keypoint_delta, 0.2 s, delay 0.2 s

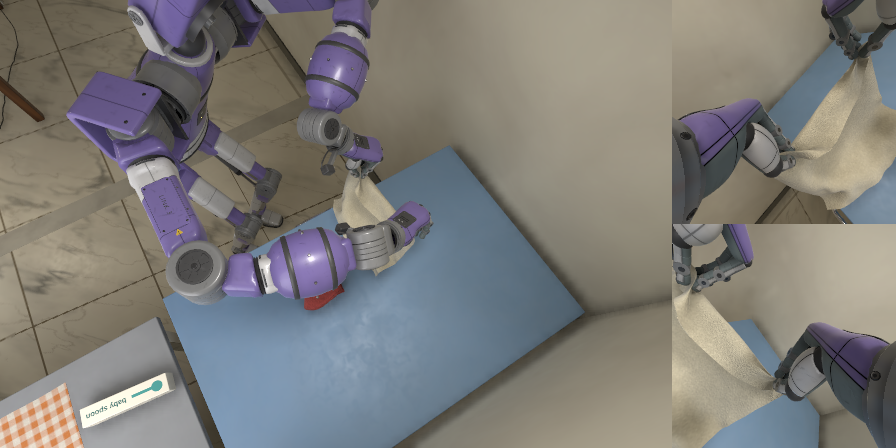R 181 803 301, 34 94 3, 60 -24 76, 0, tips 15 30 123, 20 44 123, 5 43 124, -12 47 122. L 76 826 460, 0 100 0, -98 0 -19, 0, tips 16 -29 123, 22 -42 123, 4 -44 124, -13 -46 121. Base. Camera 1785, 1 93 36, 100 -1 0

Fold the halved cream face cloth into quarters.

R543554524511497510510494510t501508498i500495498m500500500r500500500 L544550526501500500501500500t501485496i498505498m500503497 B500500500
